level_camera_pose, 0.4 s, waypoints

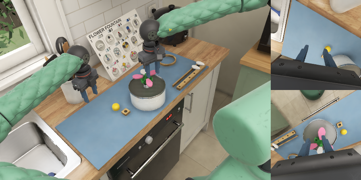R 21 597 775, 0 100 1, -86 0 -52, 39. L -263 639 696, 0 100 0, 51 0 86, 50. Camera 799, -6 67 74, 100 10 0
R505649444500600501414500448039 L434660424500600500551500586050

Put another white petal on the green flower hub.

R520652459500600500476500403039 L434660424500600500552500585050
